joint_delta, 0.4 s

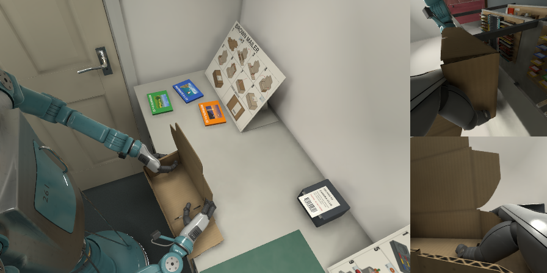R joints 6 8 -11 75 108 -30 -58, 491 -78 875, 31 81 -50, 88 -5 47, 50, tips 33 22 123, 21 88 125, 4 85 126. L joints 12 35 -47 107 -2 -24 -35, 460 117 890, 85 11 -52, -12 99 0, 13, tips 14 -31 124, 20 -60 124, 4 -58 124. Torso joints 401. Base. Camera 355 -442 1781, 24 56 -79, 93 -37 2

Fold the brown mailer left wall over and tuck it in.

R497485510484501497460514t482485502i500498500m500500500 L532536480503574517526487t504468486i500517493m501510495 T499 B500500500
